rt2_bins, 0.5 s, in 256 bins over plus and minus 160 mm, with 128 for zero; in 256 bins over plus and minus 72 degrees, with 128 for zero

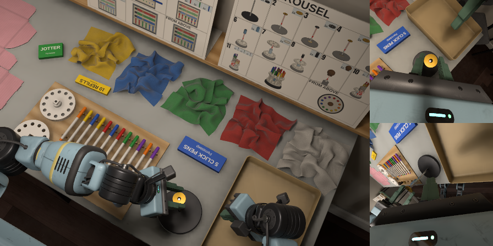R 625 -159 169, -10 51 -86, -11 -86 -50, 0. L 583 -39 179, 42 -45 -79, -72 -69 1, 33. Base. Camera 406 -198 1163, 33 26 -91, 62 -79 0

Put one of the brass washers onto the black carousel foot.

0 128 128 128 128 128 128 254 128 128 120 128 128 128 201 128 128 128
